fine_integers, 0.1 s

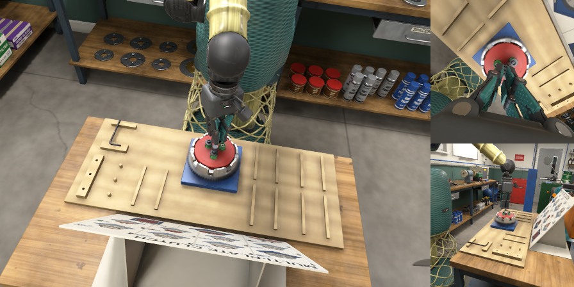R 649 34 146, 0 -1 -100, 62 -78 1, 8. Camera 1171 104 752, -62 -8 -78, -23 97 8
64909,3438,14603,29540,10283,-78,798

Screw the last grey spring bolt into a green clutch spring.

64210,4658,14286,29532,10532,-99,12
